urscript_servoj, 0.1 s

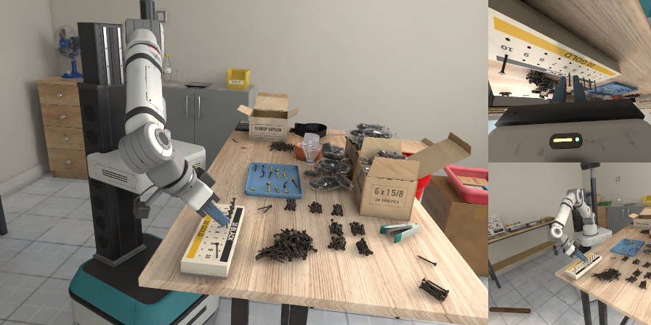R joints 45 49 73 39 77 -126, 592 -331 59, 28 59 -76, -91 42 -1, 12. Torso joints 339. Base. Camera 969 -876 412, -48 81 -33, 85 52 4
servoj([0.7781, 0.8525, 1.2821, 0.6862, 1.3469, -2.1943])
rq_move(226)
set_torso([0.339])
set_base([0.000, 0.000, 0.0000])

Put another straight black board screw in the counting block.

servoj([0.7642, 0.7833, 1.3039, 0.6036, 1.3214, -2.2058])
